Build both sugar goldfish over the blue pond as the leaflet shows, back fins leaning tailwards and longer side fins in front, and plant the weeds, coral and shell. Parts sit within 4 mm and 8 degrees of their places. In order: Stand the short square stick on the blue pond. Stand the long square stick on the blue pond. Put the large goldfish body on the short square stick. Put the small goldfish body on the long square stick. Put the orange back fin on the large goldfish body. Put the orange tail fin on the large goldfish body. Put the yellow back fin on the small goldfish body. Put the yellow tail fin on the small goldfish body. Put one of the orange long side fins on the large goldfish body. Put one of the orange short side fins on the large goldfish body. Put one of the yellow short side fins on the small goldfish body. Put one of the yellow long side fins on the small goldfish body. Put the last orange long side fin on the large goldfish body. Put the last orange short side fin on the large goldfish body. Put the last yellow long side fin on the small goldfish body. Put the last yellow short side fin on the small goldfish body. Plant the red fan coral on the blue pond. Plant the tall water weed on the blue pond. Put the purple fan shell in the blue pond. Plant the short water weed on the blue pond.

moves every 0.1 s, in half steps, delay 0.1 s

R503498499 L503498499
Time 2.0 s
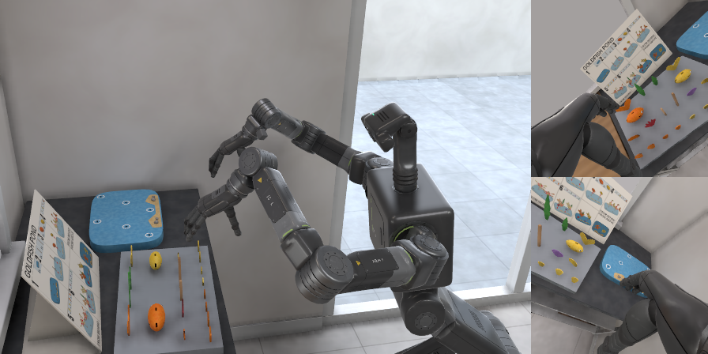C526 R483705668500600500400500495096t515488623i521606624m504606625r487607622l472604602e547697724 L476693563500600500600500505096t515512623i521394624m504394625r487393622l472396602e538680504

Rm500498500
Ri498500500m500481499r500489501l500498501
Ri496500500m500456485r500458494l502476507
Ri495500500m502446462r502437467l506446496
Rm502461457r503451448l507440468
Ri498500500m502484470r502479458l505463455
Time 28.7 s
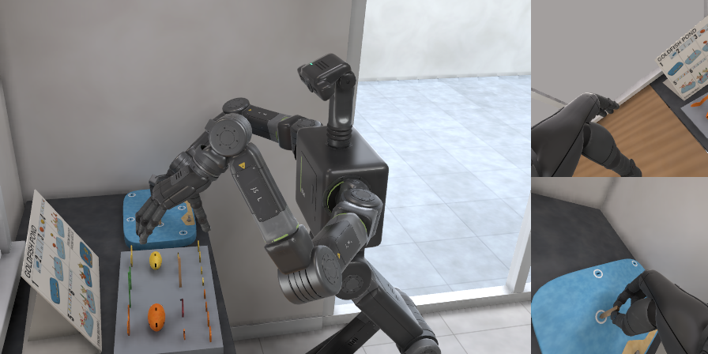C526 R423744677494600500431496572000t515538624i517555624m506545562r490543556l478542551e486678723 L463646492500600500598500520096t515512623i521394624m504394625r487393622l472396602e527661478

R502508501
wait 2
R502500501
hold
Rt502509497
hold
R502502501t501504499i500496499
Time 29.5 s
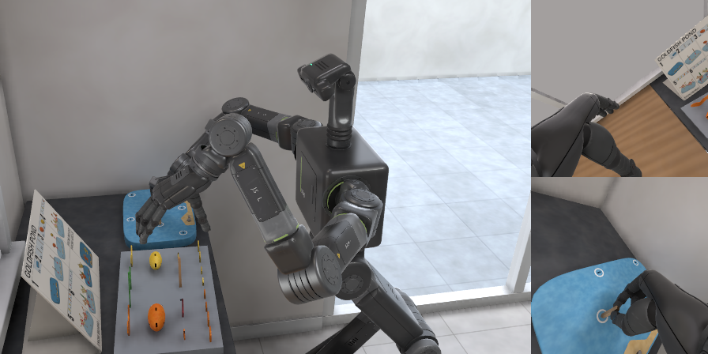C526 R423746677494600500431496572000t515538624i517555624m506545562r490543556l478542551e486678723 L463646492500600500598500520096t515512623i521394624m504394625r487393622l472396602e527661478

R500504500t499500500i500499500
R500506500t500499500i500501500
Rt500498500i500501500
Rt500498500i500502500
Rt500497500i500503500
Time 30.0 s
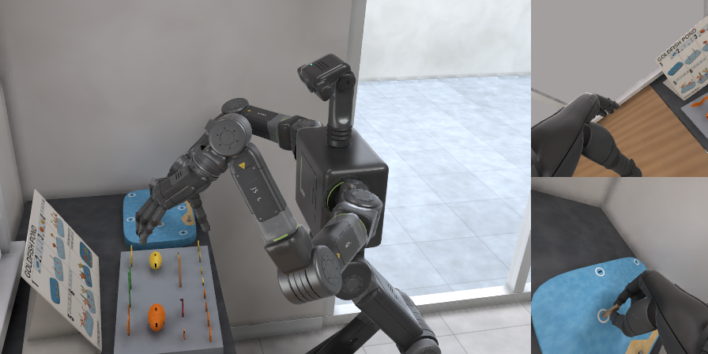C526 R423747677494600500431496572001t515536624i517557625m506545562r490543556l478542551e486678722 L463646492500600500598500520096t515512623i521394624m504394625r487393622l472396602e527661478

R502488501t500494500i499506500m500499504r500499504l500498503
R502470501i499506500l500499503
R506452487499496502500t501496501m500499508r500498507l501498506
R515440463502486501500i499502501m500500505l500500503
R524444432502474501500t500499500m500500503r500501503l500500503
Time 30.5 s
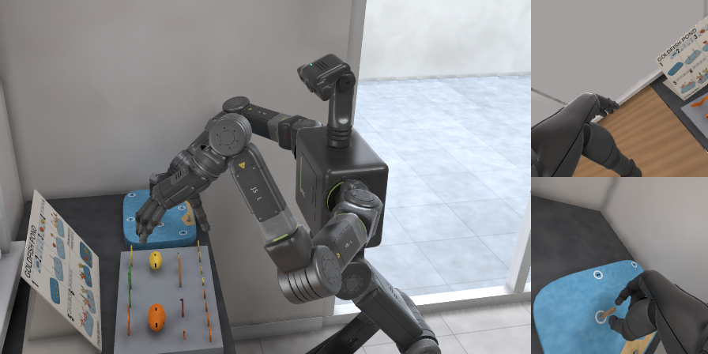C526 R423741676493600500429495571009t515529624i516564625m507543569r490541562l478540556e486677723 L463646492500600500598500520096t515512623i521394624m504394625r487393622l472396602e527661478

R530454407503466499500t500499500i499501500m500500502r500500502l500500502
R535470394503464499500m500500502r500500502
R536480390503464499500m500500502
R537486388500464500500m500500502r500499501l501500501
R537490388500464500500m500500502r500499501e453494446
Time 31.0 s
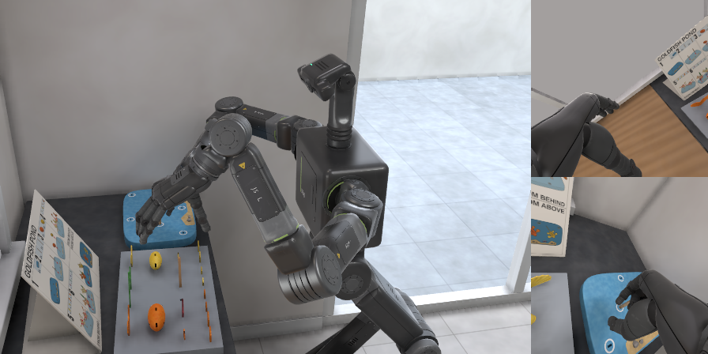C526 R432732650494600500412494546011t515528625i515566625m507543573r490541565l478540558e478675715 L463646492500600500598500520096t515512623i521394624m504394625r487393622l472396602e527661478

R537492388500464500500l500499501
R537492388503464499500l500499501
R539492389503464499500
R539492389501464498500
R536492390500466500500
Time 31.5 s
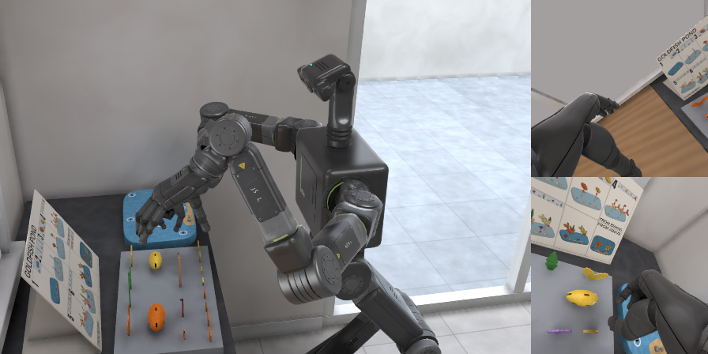C526 R439731626494600500402494521011t515528625i515566625m507543574r490540566l478539560e468674701 L463646492500600500598500520096t515512623i521394624m504394625r487393622l472396602e527661478

R536492390500466500500
R535492394500466500500
R535490398500466500500
R528498421500474500500
R518514453500484500500
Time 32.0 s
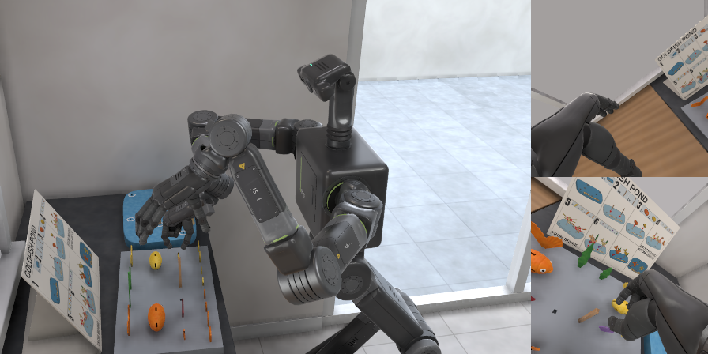C526 R448730598494600500401494492011t515528625i515566625m507543574r490540566l478539560e460674678 L463647492500600500598500520096t515512623i521394624m504394625r487393622l472396602e527661478

R508522484
hold
hold
hold
hold
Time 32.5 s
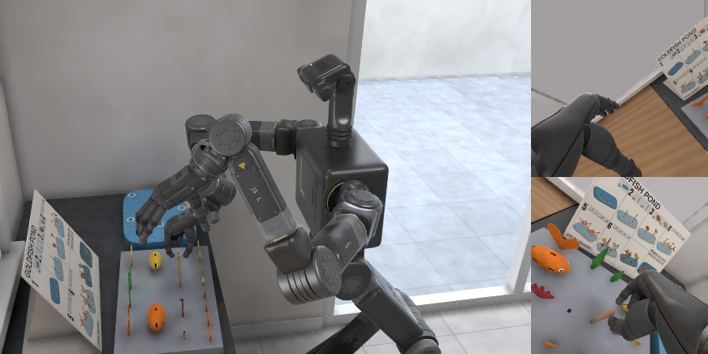C526 R449733596495600499401495489011t515528625i515566625m507543574r490540566l478539560e459676676 L463646492500600500598500520096t515512623i521394624m504394625r487393622l472396602e527661478

R501510503t500503500i500498500
R503522503i500499500
R502528505t501507499i501494499m500500499r500501499l501500499
R501520503t500502500i500497500m499500500r500501500l501500500
R501512503t500503499i500497499
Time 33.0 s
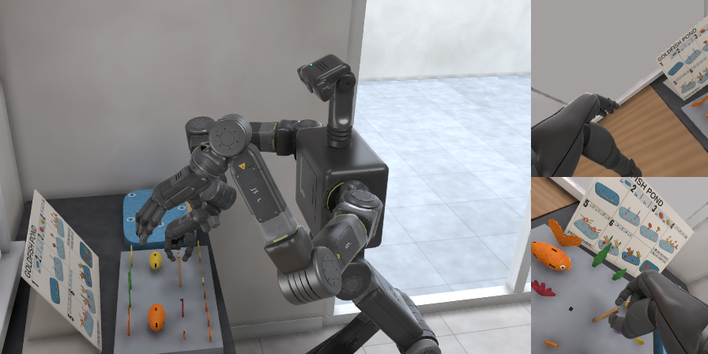C526 R449736596495600499401495489005t516533624i516562625m507543573r490540565l479539559e460677676 L463647492500600500598500520096t515512623i521394624m504394625r487393622l472396602e527661478

Rt500499500i500501500m500500501r500500501
Rt500502500i500499500
Rt500506499i501495499m500500498r500500498l500500498
Rt500510497i501490497m500500497r500500497l500500497
Rt500498500i500502500m500500501r500500501l500500501
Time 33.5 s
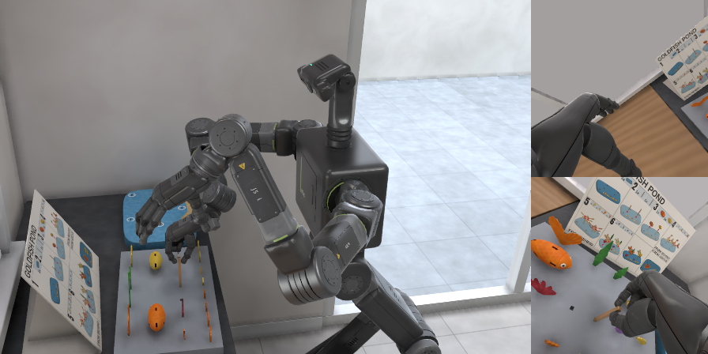C526 R449738596495600499401495489000t515537623i516558624m506543573r490540565l479539559e460678676 L463647492500600500598500520096t515512623i521394624m504394625r487393622l472396602e527661478

Rt500493501i499505502r500500502l500500502
R501498504t500493502i499505502
Rt500497501i500501501
Ri500499500
hold
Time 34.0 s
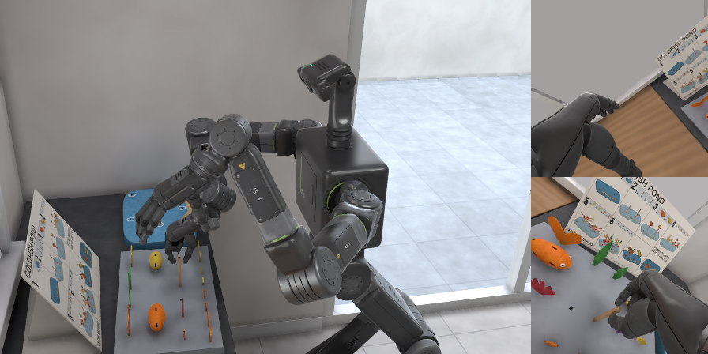C526 R449738596495600499401495489006t515532625i516562626m506543574r490540566l479539560e460678677 L463647492500600500598500520096t515512623i521394624m504394625r487393622l472396602e527661478

hold
hold
Rt500503500i500497500
Rt500506500i501495500
Ri501494500
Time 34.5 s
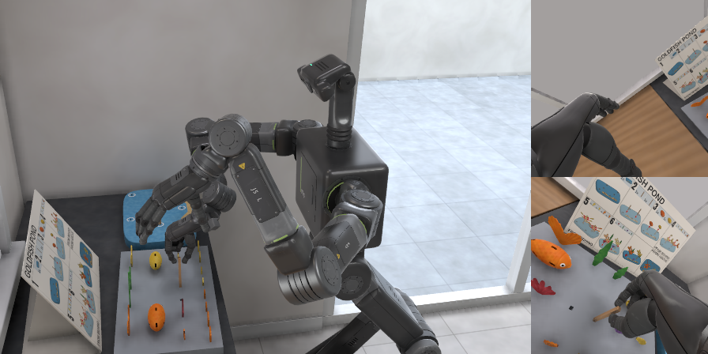C526 R449738596495600499401495489002t515534625i516559626m506543575r490540566l479539560e460678677 L463647492500600500598500520096t515512623i521394624m504394625r487393622l472396602e527661478

Rt500505500i501494500
hold
Rt500505498i500495498m500500499r500500499l500500499
Rt500509496i501492496m500500497r500500497l500500498
Rt501512495i502489495l501500497
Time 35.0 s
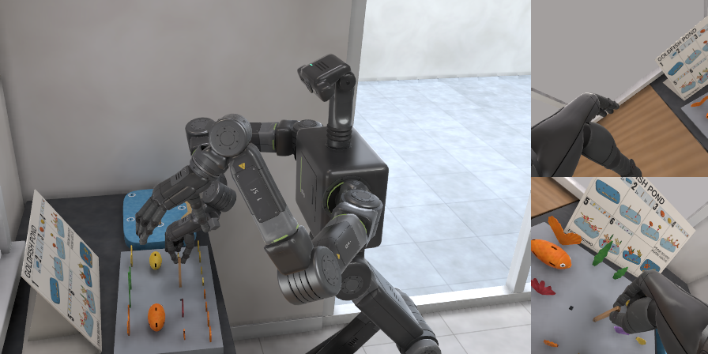C526 R449738596495600499401495489000t515537624i516555626m506543573r490540565l479539559e460678677 L463647492500600500598500520096t515512623i521394624m504394625r487393622l472396602e527661478

Rm500500497r500500497
R501494503m500500497r500500497l501501497
R502490501m500500497r500500497
R502478501m500500497r500500497l500500498
R501466503m500500497r500500497l500500498
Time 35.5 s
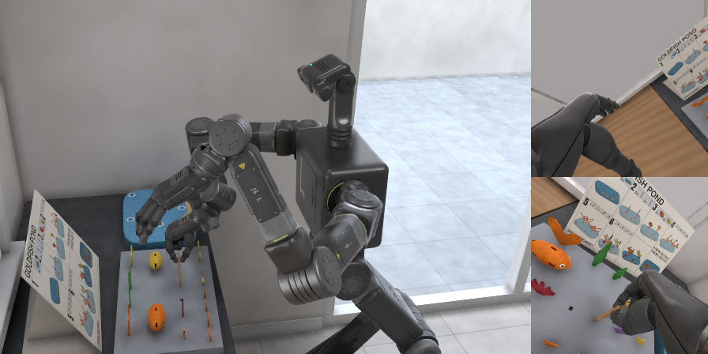C526 R449736596495600499401495489000t515538624i517555625m506544568r490540560l479540555e460678676 L463647492500600500598500520096t515512623i521394624m504394625r487393622l472396602e527661478

R499450510
R494440523500504500500m500500497r500501497l500501498
R486434552500512500500
R479434579500518500500
R473434601500522500500t502510497m500501498r499501499l500501499
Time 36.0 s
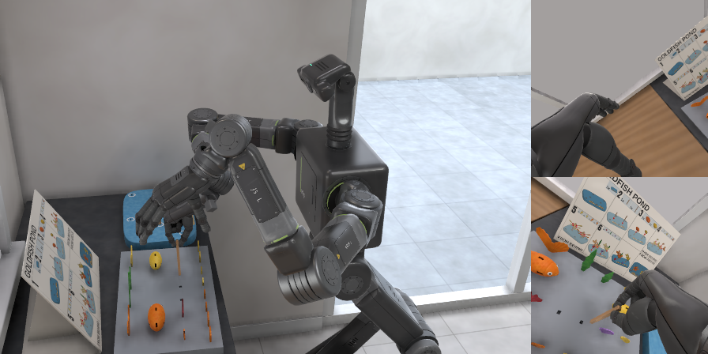C526 R447724602495600500400495493000t515538624i517555625m507544565r490541557l479541552e460672681 L463647492500600500598500520096t515512623i521394624m504394625r487393622l472396602e527661478

R471432608500524500500
R469438612501526498500
R469444614501526498500r500502499
R467454618500526500500
R467462620500526500500
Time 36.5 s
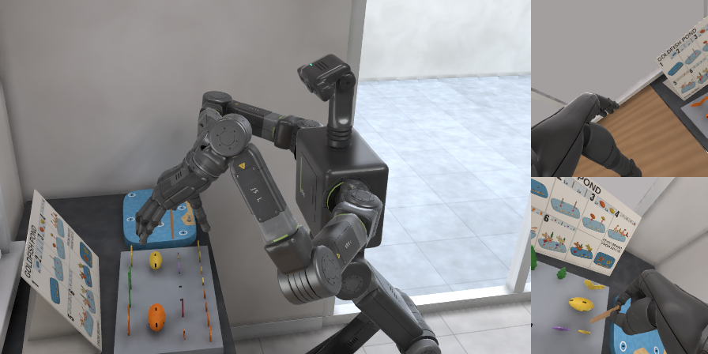C526 R439709631495600500401495516000t515538624i517555625m507545563r490543556l478542551e472664706 L463647492500600500598500520096t515512623i521394624m504394625r487393622l472396602e527661478

R466474622500528500500
R465480625502528501500
R466490624502526501500
R464496627502526501500
R465504625500526500500
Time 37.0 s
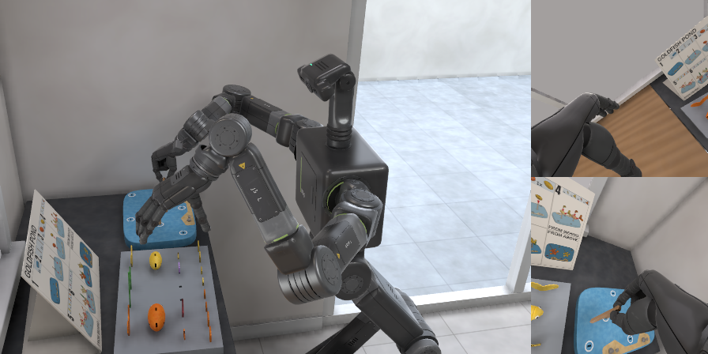C526 R430705660496600502407495537000t515538624i517555625m507545563r490543556l478542551e486665723 L463646492500600500598500520096t515512623i521394624m504394625r487393622l472396602e527661478

R466510624500526500500e559510548
R466518622500524500500e553510537
R466524622502524501500e546508531
R467534620501526503500
R468538616501526503500
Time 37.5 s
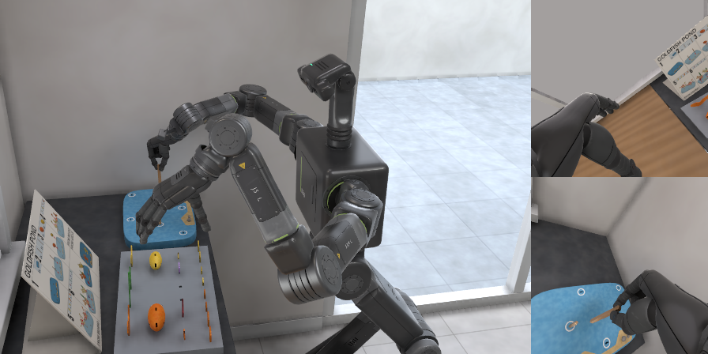C526 R422710686497600503416496553000t515538624i517555625m507545563r490543556l478542551e497668731 L463646492500600500598500520096t515512623i521394624m504394625r487393622l472396602e527661478

R468546616500526500500
R470548610500524500500
R472552598502522501500
R479554579501518503500
R487550549501512503500
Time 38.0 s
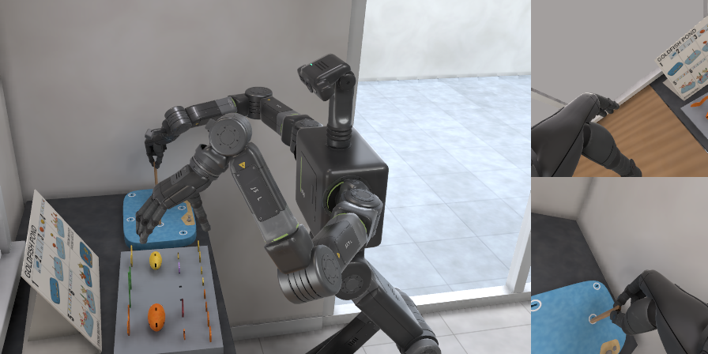C526 R414723714497600503429495570000t515538624i517555625m507545563r490543556l478542551e503671734 L463646492500600500598500520096t515512623i521394624m504394625r487393622l472396602e527661478

R495544521
R499526502
R501512498500500500500
hold
R503498499
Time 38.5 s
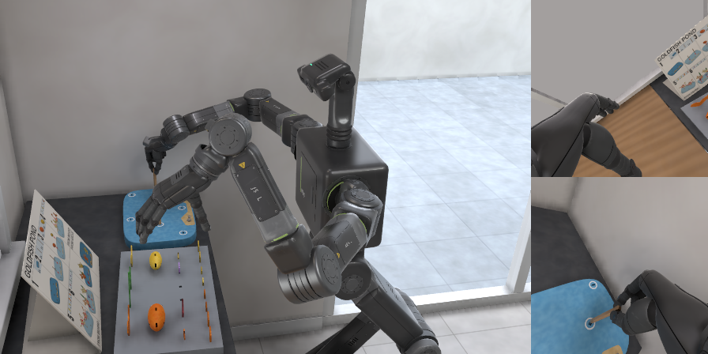C526 R413729717496600503430495572000t515538624i517555625m507545563r490543556l478542551e503673734 L463646492500600500598500520096t515512623i521394624m504394625r487393622l472396602e527661478

hold
hold
hold
R501496498
R501496496
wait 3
R502500501
R506504500504502501500
